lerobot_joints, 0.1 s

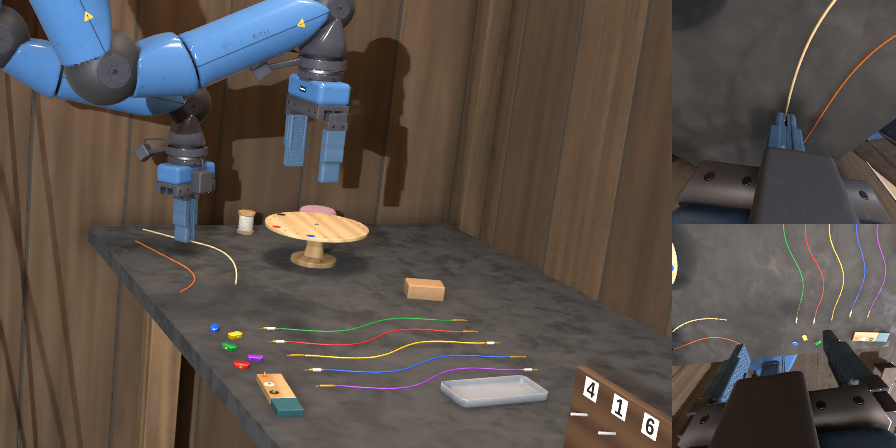R joints 2 21 93 0 -115 -2, 550 -235 231, 0 0 -100, 0 -100 0, 94. L joints -10 16 65 3 -79 -55, 521 124 31, 3 -5 -100, -91 -42 0, 2. Torso joints 817. Camera -210 -1586 533, 50 83 -24, 87 -49 11
{"right_j1.pos": 2.4, "right_j2.pos": 21.2, "right_j3.pos": 93.2, "right_j4.pos": 0.0, "right_j5.pos": -114.5, "right_j6.pos": -2.4, "right_grip.pos": 100, "left_j1.pos": -10.4, "left_j2.pos": 15.7, "left_j3.pos": 65.1, "left_j4.pos": 2.8, "left_j5.pos": -78.6, "left_j6.pos": -55.3, "left_grip.pos": 2, "t1.pos": 817.3}

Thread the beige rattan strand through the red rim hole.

{"right_j1.pos": 2.4, "right_j2.pos": 21.3, "right_j3.pos": 93.2, "right_j4.pos": 0.0, "right_j5.pos": -114.5, "right_j6.pos": -2.4, "right_grip.pos": 100, "left_j1.pos": -8.1, "left_j2.pos": 13.5, "left_j3.pos": 72.5, "left_j4.pos": 8.1, "left_j5.pos": -80.4, "left_j6.pos": -56.2, "left_grip.pos": 0, "t1.pos": 817.3}
